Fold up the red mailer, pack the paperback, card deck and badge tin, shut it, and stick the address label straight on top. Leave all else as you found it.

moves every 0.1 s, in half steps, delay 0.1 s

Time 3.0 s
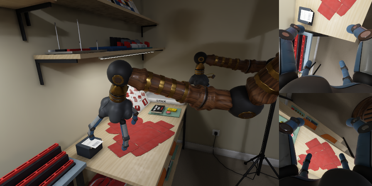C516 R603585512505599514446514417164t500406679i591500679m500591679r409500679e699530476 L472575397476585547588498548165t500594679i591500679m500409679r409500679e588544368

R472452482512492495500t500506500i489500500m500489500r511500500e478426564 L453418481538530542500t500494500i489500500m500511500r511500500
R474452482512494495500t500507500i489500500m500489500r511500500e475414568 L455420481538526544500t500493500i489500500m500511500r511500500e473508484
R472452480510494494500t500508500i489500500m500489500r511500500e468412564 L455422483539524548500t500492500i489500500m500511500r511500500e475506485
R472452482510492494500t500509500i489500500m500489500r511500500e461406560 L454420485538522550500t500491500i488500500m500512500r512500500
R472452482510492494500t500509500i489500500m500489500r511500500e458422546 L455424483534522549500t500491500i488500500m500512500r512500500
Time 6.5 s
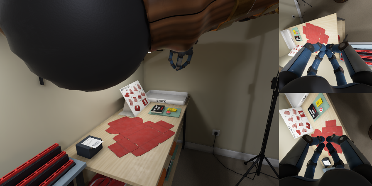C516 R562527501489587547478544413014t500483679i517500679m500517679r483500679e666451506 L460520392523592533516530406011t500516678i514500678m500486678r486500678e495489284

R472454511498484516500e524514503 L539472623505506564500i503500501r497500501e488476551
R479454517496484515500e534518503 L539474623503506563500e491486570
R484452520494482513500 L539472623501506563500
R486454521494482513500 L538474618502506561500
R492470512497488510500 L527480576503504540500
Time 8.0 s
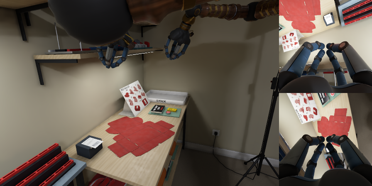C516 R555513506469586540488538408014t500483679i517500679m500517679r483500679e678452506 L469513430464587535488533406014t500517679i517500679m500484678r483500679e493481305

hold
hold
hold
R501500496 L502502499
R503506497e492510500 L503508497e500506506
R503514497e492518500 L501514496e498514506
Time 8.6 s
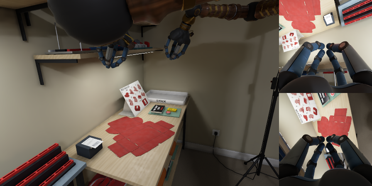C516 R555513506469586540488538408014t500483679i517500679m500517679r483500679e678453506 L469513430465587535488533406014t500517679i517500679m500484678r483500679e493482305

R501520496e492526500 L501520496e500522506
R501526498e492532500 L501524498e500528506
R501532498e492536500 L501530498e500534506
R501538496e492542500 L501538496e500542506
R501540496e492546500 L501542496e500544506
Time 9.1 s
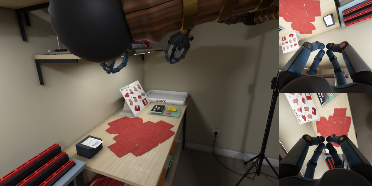C516 R555521506469586540488538408014t500483679i517500679m500517679r483500679e677462506 L469521430465587535488533406014t500517679i517500679m500484678r483500679e492490305

R503548497e492552500 L501548496e500548506
R502552499e492554500 L502552499e502552507
R501548498e492550500 L502550499e502548507
R501538496e492542500 L501538496e500540506
R501538496e492542500 L501536496e500540506
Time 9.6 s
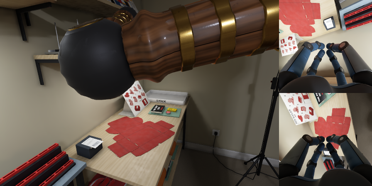C516 R555535506469586540488538408014t500483679i517500679m500517679r483500679e677475506 L469535430465587535488533406014t500517679i517500679m500484678r483500679e493503304

R501538496e492544500 L503540497e500542506
R501538496e492546500 L503540497e500542506
R502540499e494546500 L501540498e500542506
R502542499e494546500 L501540498e500544506
R501542498e492546500 L501542498e500546506
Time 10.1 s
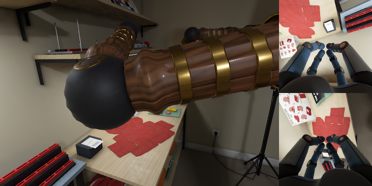C516 R555547506469586540488538408014t500483679i517500679m500517679r483500679e678487506 L469547430465587535488533406014t500517679i517500679m500484678r483500679e493515304

R501542496e492546500 L501542496e500546506
R501538496e492544500 L501540496e500542506
R501540496e494544500 L501540496e500542506
R501538498e492544500 L503538497e500542506
R502540499e494546500 L502542499e500544506
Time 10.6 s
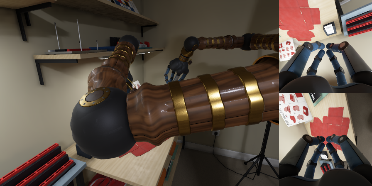C516 R555559506469586540488538408014t500483679i517500679m500517679r483500679e677499506 L469559430465587535488533406014t500517679i517500679m500484678r483500679e493527304

R503542497e494548500 L501544498e500544506
R501542496e492546500 L501540498e500544506
R501540498e492546500 L501540496e500544506
R501542498e494548500 L501542496e500546506
R501542498e494548500 L501544496e500546506
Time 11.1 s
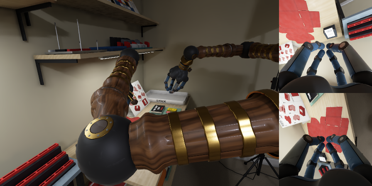C516 R555571506469586540488538408014t500483679i517500679m500517679r483500679e677511506 L469571430465587535488533406014t500517679i517500679m500484678r483500679e493540304

R501542496e494546500 L502542499e500544506
R503542497e494546500 L502542499e500544506
R502542499e494546500 L501542498e500544506
R501544498e494548500 L501544496e501546504
R501542498e492546500 L501542496e500546506
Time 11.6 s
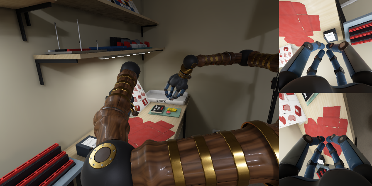C516 R555583506469586540488538408014t500483679i517500679m500517679r483500679e677524506 L469584430465587535488533406014t500517679i517500679m500484678r483500679e493552304

R501540496e494546500 L501542498e500546506
R501540496e494548500 L501542498e500544506
R501542498e494548500 L501540498e500544506
R501542498e494546500 L501542498e500544506
R501542498e494546500 L503542497e501544504
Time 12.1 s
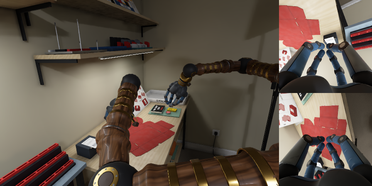C516 R555596506469586540488538408014t500483679i517500679m500517679r483500679e677536506 L469596430465587535488533406014t500517679i517500679m500484678r483500679e493564305

R502540499e494544500 L503540497e501542504
R503536497e494540500 L501536498e500540506
R501534496e494542500 L501536498e500540506
R501534498e494542500 L501534498e500540506
R501530498e494538500 L501530498e500536506
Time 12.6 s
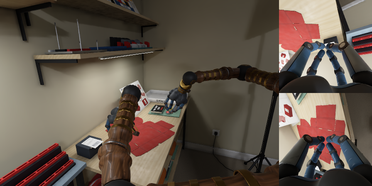C516 R555607506469586540488538408014t500483679i517500679m500517679r483500679e677547506 L469607430465587535488533406014t500517679i517500679m500484678r483500679e493576305

R501524498e494532500 L501524496e498530506
R501518498e494522500 L501518496e499520504
R501510498e494516500 L501510498e500514506
R502502499 L501504498
hold
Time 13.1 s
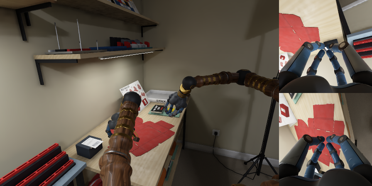C516 R555612506469586540488538408014t500483679i517500679m500517679r483500679e677552506 L469612430465587535488533406014t500517679i517500679m500484678r483500679e492581305

hold
hold
R501502498 L502502499
R501512498e492516500 L502510499e500514506
R501524498e492528500 L501522498e501526504
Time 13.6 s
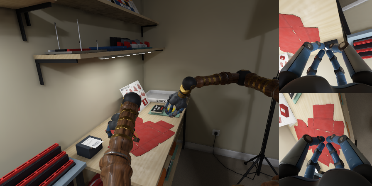C516 R555613506469586540488538408014t500483679i517500679m500517679r483500679e677552506 L469613430464587535488533406014t500517679i517500679m500484678r483500679e492581305

R501526498e494532500 L501528498e501530504
R501516498e494520500 L501518498e501520504
hold
hold
hold
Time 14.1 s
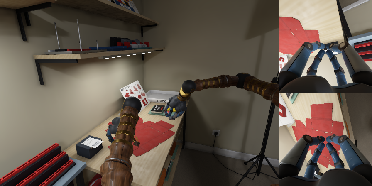C516 R555618506469586540488538408014t500483679i517500679m500517679r483500679e677557506 L469618430464587535488533406014t500517679i517500679m500484678r483500679e492586305

hold
hold
R487514538 L487514538
R474530578 L474530578
R468540595 L469538595
R468538595 L469536595e515496589
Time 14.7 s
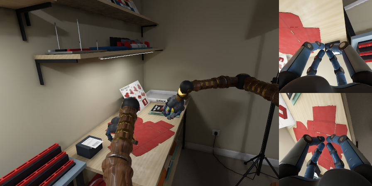C516 R551622517469587540488538408014t500483679i517500679m500517679r483500679e675562506 L465623441465587535488532406014t500517679i517500679m500484678r483500679e494586318

R471534591e471522498 L471534591e519492590
R471532590 L471532590
R471530590 L469532589
R469534589 L469536589
R468538585502502501500 L471538583
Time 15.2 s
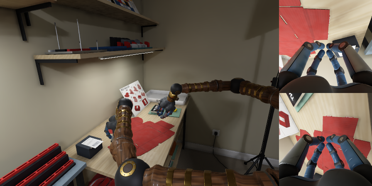C516 R542633543470587539488537408014t500483679i517500679m500517679r483500679e667568506 L456633467465587534488532406014t500517679i517500679m500484678r483500679e502584344

R468542572e448526492 L471540573
R470544554501500502500e448528492 L470544554
R473546538e455532490 L473548536
R480542521 L481542522
R487534509 L491536510
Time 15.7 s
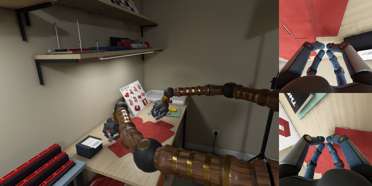C516 R534646560470587538488537408014t500483679i517500679m500517679r483500679e655575504 L448646484465587534488532406014t500517679i517500679m500484678r483500679e513584363

R497528503 L498528501
R499522498 L501522498
R499512496 L501512498
hold
Lt500502502
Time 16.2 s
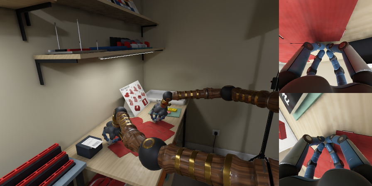C516 R533651561469586539488538408011t500483679i515498678m499514677r483500679e655578503 L447651485464587535488533406012t500515677i516500678m500484678r483500679e515586365

Ri503503502m502504502 Lt500503502
R501506498m502505503 L503508497t500504503i502501502
R507504490500498500500 L515504483500498500500t500505503
R516500481500496500500i504504502m503506503 L530502467500496500500i503501502e473516455
R519500478501492498500i506504503m503507504 L542502454501492498500t500506503i504501502e468518443
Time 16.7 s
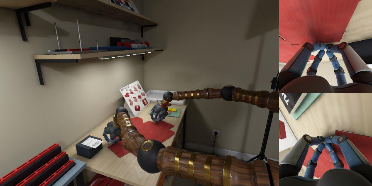C516 R534651560468586539489538408011t500483679i514499677m499514677r483500679e657578504 L450651482463586535489533406011t500514678i515499678m500484678r483500679e511588359

R518500480501488498500i506504503 L548502447501488498500t500507503
R516502481498488499500i506503503m503507504 L550502447501488498500i504501502
R515504483498488499500m503507503 L551504450499488498500t500506503i504501502
R513504485498486499500i506502503m503507503 L553506452499486498500
R514504485498486499500 L555506453499486498500e492516471
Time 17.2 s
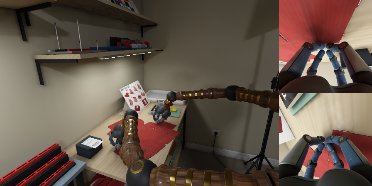C516 R538651556464586535500538407012t500483679i516501678m500515678r483500679e664578505 L463650469459586531500534406013t500517679i517500679m500484678r483500679e504595343

R514504485500488500500m503508503 L555506453497488497500
R514504485500488500500i506502503 L554506455496488499500
R516506486498486499500 L557506458498486499500t500505502i503502500
R516506486498486499500e516500500 L557506458499486498500
R516506488500488500500e516498500 L559506460499488498500
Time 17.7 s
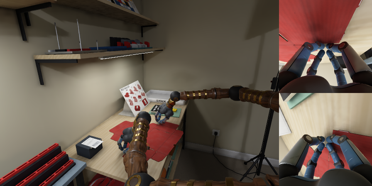C516 R542650553460586531511538408013t500483679i516500679m500516678r483500679e671578505 L478650457456586526512534407013t500516679i517500679m500484678r483500679e503600335

R518504488501488498500e513508499 L559506460499486498500
R518506486499486498500e513510499 L561506461497486497500
R518506488498486499500e515504500 L562506465496486499500
R517506490500488500500m504507504e513506499 L561506467498488499500t500506503i502501502
R515506490500488500500i506502502 L559506468498488499500
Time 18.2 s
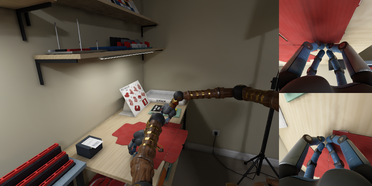C516 R546650550457586526522538410014t500483679i516500679m500517679r483500679e676578505 L493650448453586521522534409013t500516679i517500678m500484678r483500679e503603333

R513506491498490499500 L549506474498490499500i502501502
R510506492499494498500 L536506483499492498500e506508510
R505506495501496498500 L520506489
Li502502501
Rm504509504 Lt500507503
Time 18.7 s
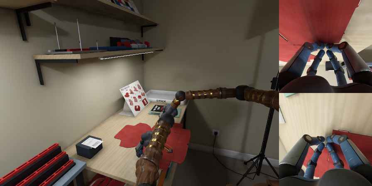C516 R548650549455586523528538412013t500483679i517500679m500516679r483500679e680578505 L502650444453586518528534410013t500516679i517499679m500484678r483500679e504606333

Ri505503503 L503506497498500499500
R503502497t500497500i508503502m504513503r497500500 L502500499t500510503i505502501m500497500r498500500
R501484498t500491500i515503502m504520503r491500500 L501470498t500517502i512502500m500491500r492500500
R496464499t500488500i521503501m504525502r488500500 L504440499t500523501i519501500m500486500r487500500
R491452493499500498500i513500500m502521501 L541442503501500502500i518500499m500483500r483500500e499470527
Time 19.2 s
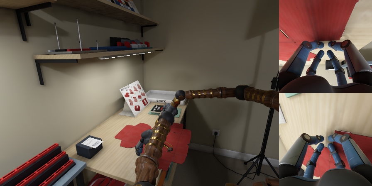C516 R547647549456587523528538412037t500475679i530503680m503532681r476500678e680577505 L503644444453587517528533410037t500533681i527501679m500476678r477500678e504603335

R487452486497500495500i502498499m498503499 L580464503504500507500t500508499i514499500m500484501r484500501e496452536
R476468473494500490500i496498499m497493498 L601484503506500510500t500502499i507499500e494430544
R468486458494500486500i495498499m497490498r499500500 L605494502504500509500t500500499e499418556
R463496452492500483500 L607498503502500507500e509414567
R466502451492500483500 L608498501504500507500e519412574
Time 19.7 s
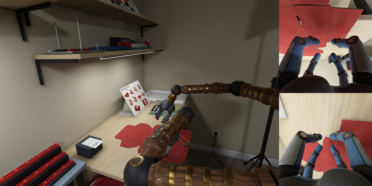C516 R541641541465592518531530410041t500471679i530500679m500531679r471500679e668569506 L529639446446581521525539412060t500540679i540500679m500461679r461500679e504584348

R466502451492500483500 L610498501504500507500e533410584
R466500451492500483500 L610498501505500505500e544412587
R464500451492500483500 L609496503503500505500e556410590
R464502451492500483500 L607496503502502507500e574410593
R466502451492500483500e419494479 L607496503504502507500e585414590
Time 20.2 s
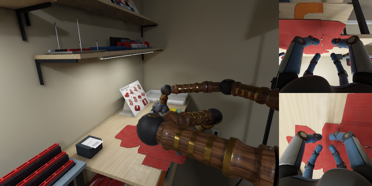C516 R531642528480597510535517408040t500471679i530500679m500530679r471500679e649566503 L559639447439575525521546413060t500540679i540500679m500460679r461500679e518559373

R466500451492500483500e420492476 L607498503505500505500e593428584
R464500451492500483500e418496473 L599510503503500505500e597448577
R464504451492500483500 L582526502503500505500e590478564
R464502451492500483500 L545548504501500502500e553516540
R467502454492500483500 L507564504e516542517
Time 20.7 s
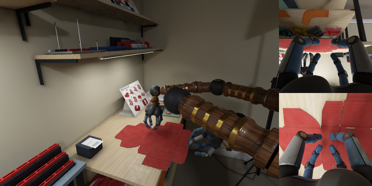C516 R522643514496600502537503407040t500471679i530500679m500530679r471500679e628565496 L582644449434570528518550415060t500540679i540500679m500460679r461500679e542549392

R479502471 L492546500e496530501
Le493512496
R505496497
hold
hold
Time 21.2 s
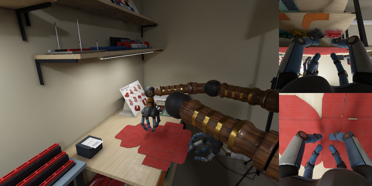C516 R520643511500600500537500407040t500471679i530500679m500530679r471500679e623565493 L581650449435571528518550415060t500540679i540500679m500460679r461500679e542552393

hold
L497500497
R497498497 L495500495
hold
R499498496
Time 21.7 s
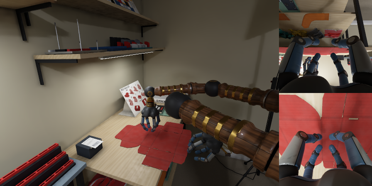C516 R519644511500600500537500407040t500471679i530500679m500530679r471500679e622565493 L580651449435571528518550415060t500540679i540500679m500460679r461500679e541553392

hold
hold
R502520492 L482514497
R503538490500502500500 L465526501500502500500
R502536492 L457520507e477502485
R501522496 L457506513
